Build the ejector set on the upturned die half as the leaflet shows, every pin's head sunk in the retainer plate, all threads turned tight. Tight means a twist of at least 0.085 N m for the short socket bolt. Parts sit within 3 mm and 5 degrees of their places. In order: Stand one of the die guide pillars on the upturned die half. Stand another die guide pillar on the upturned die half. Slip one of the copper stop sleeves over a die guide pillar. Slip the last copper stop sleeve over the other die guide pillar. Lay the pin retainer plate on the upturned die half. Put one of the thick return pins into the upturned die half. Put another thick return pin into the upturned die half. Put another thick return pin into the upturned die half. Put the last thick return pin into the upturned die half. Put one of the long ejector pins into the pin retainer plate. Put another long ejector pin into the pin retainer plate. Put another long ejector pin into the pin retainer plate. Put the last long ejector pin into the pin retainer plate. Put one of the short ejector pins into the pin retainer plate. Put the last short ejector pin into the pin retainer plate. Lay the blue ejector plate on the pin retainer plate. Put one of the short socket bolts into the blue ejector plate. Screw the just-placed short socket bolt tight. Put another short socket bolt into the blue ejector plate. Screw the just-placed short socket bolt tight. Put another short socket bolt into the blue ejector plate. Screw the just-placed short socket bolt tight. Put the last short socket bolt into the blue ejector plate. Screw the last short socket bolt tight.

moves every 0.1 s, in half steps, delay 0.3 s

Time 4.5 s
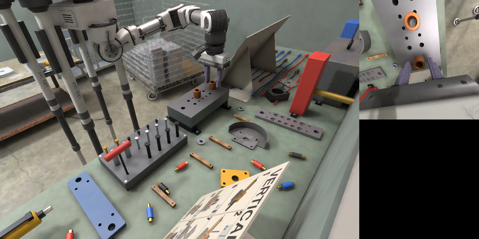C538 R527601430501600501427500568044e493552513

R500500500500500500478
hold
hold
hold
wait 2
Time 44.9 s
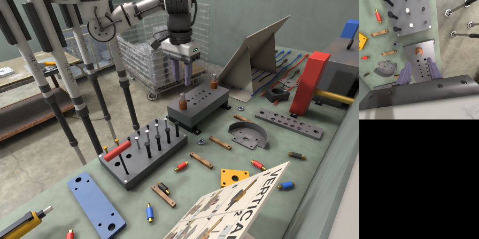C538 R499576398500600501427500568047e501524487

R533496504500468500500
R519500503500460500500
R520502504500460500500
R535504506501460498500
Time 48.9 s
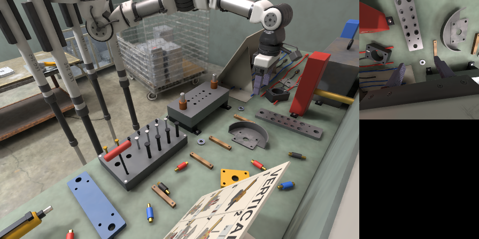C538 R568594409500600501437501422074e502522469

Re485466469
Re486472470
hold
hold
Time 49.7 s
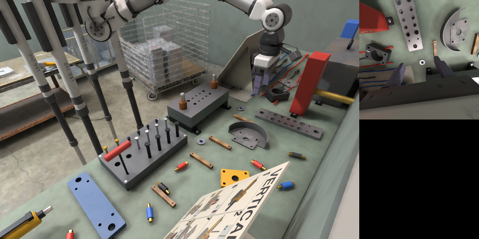C538 R568594409500600501437501422074e498512461

B542491500
B551490500
B552490500
B545492500
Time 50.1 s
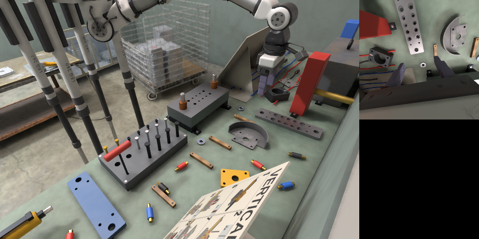C538 R577594401501600501437501422074e505512455

B530494501
hold
hold
hold
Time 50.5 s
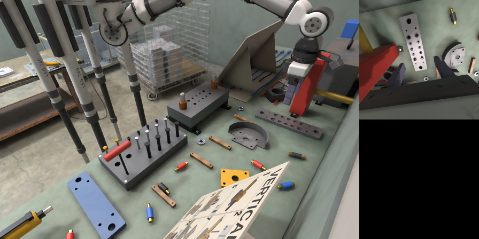C538 R590595390500600501437501422074e519512443

hold
hold
hold
hold
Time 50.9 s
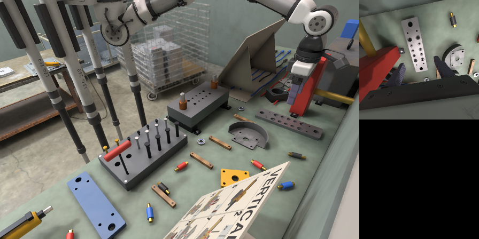C538 R589594391501600501437501422074e519512443

R502524501500500500492e508518506
R505548504e515534510
R506562505e520546514
R506556505e517542511
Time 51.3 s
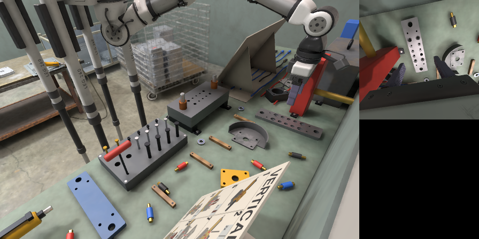C538 R589595391501600501437501422074e520513444

R506552505501502498500e517544511
R505550504e515544510
R505548504e515546510
R505544504e512544510
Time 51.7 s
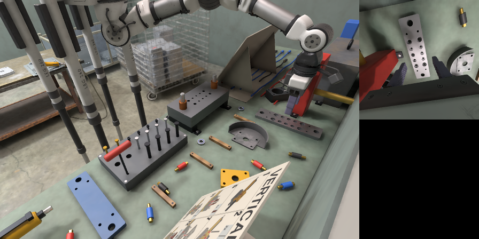C538 R591609392501600502436502423066e523522446

R505538504502500501500
R500532503
R500528500
R500526500
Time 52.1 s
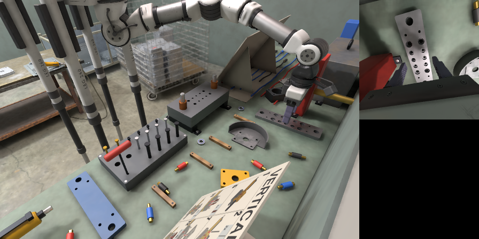C538 R592617393500600503437502423066e526531448

R502520501
R500512500
R500504500
hold
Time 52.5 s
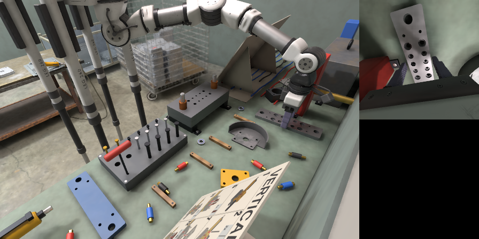C538 R592622393500600503436502423066e526534447

hold
hold
R500500500500500500478
hold
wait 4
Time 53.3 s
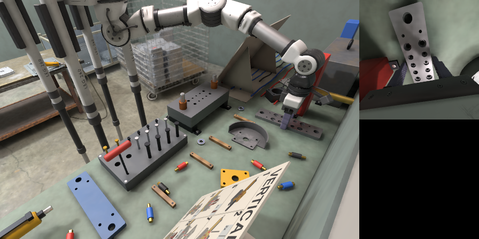C538 R591622393500600503436502423066e526534447

R502500501
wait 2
R502486501
R500466500
R494430500e494466519
R486398498e490452531
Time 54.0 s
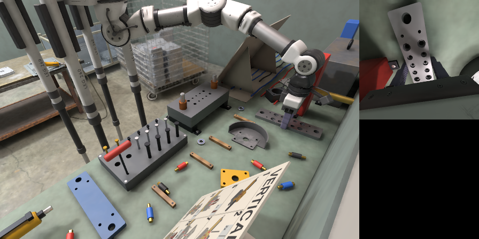C538 R591622393500600503436502423058e526534447

R469378500e485430537
R452386498498502499500e482428543
R449414499500514500500e485450542
R456444499500526500500
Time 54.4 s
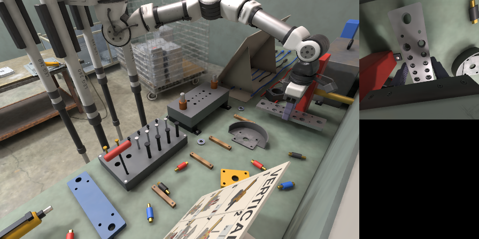C538 R589606393500600503437502423058e525525452

R469466500500534500500
R474474499500538500500e498498521
R476478501500540500500e501510524
R474478499500540500500
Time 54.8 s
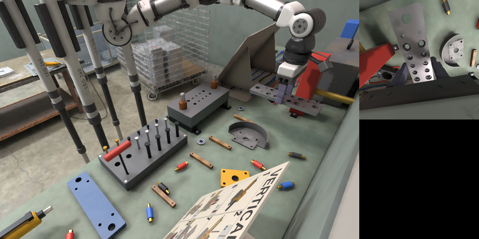C538 R580594393501600502425502433058e522517459

R474478499500540500500
R473476498499540502500
R472480499499540502500
R470480501500538500500e501510524
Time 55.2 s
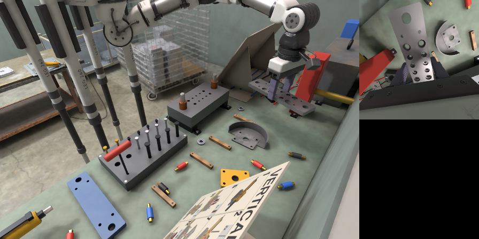C538 R575591393501600502410502457058e522518463

R469480500500538500500e503516524
R467480501500538500500e500508521
R462480499500540500500e494492516
R459480499500540500500e491486516
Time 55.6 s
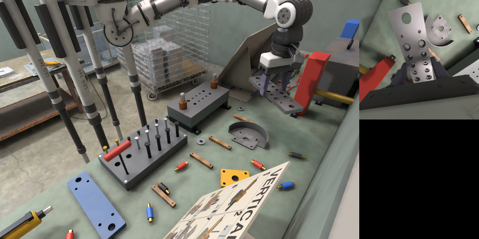C538 R569588392501600502401501484058e522520468

R457478498499540502500e491486516
R459478499500538500500e494496519
R457478501500538500500e500514521
R459478499500540500500e502518520
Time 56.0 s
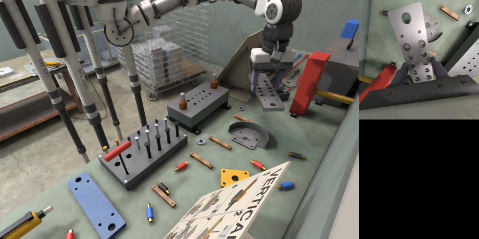C538 R561586392501600502401501513058e520518472

R463482500499540502500e500512516
R472484499500540500500e498502509
R477486499500538500500e498498506
R482486500500538500500e499500504
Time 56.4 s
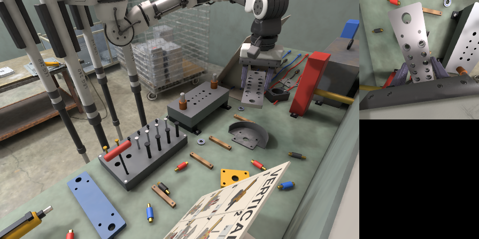C538 R553583392501600501410500544058e520521476

R473488501499532502500e498500509
R463488500500524500500e497498510
R463496500500512500500e496496507
R472504499e498498506
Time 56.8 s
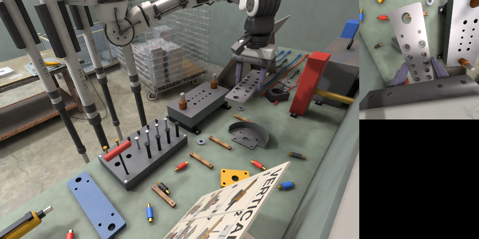C538 R549581392501600501423500563058e520521477

R484506500e500500500
Re500498500
hold
hold
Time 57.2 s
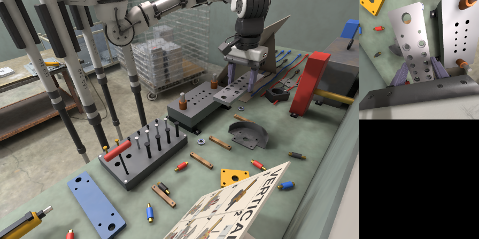C538 R543583392501600501426500567058e520521478

hold
hold
R499492502500502500500
R499490502
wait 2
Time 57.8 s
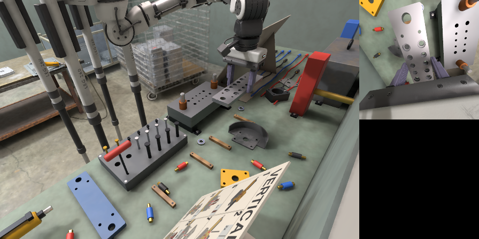C538 R543583392501600501426500568058e520521478

hold
B495500500
B483500500
B467499500
B454498500
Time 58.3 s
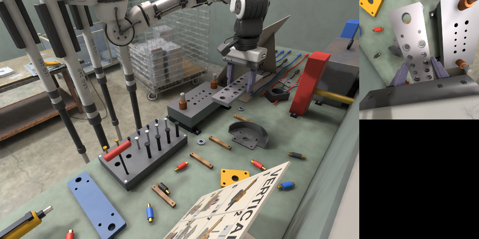C538 R542583392500600501427500568058e519521479

B447498500
B449499500
R500494500 B459499500
B475499500
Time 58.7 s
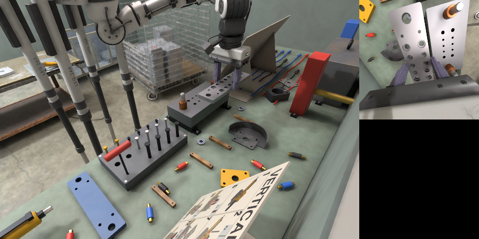C538 R528583399501600501427500568058e505521486

hold
hold
hold
hold
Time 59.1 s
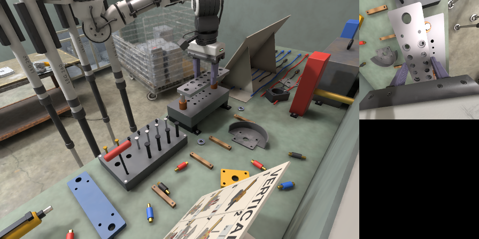C538 R517582405501600501427500568058e494521492

hold
hold
hold
hold
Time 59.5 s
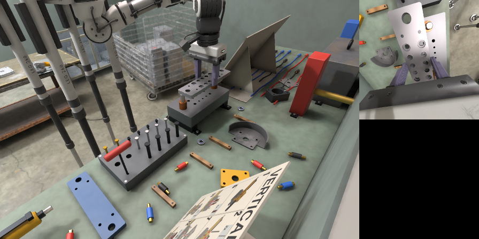C538 R518583404501600501427500568058e495521491

hold
R494496510
R492500519
R490500528
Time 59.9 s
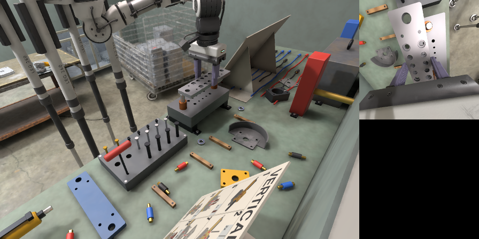C538 R518583404501600501427500568058e494521491

R490500528
R487500528501500498500
R488500527
R489498525
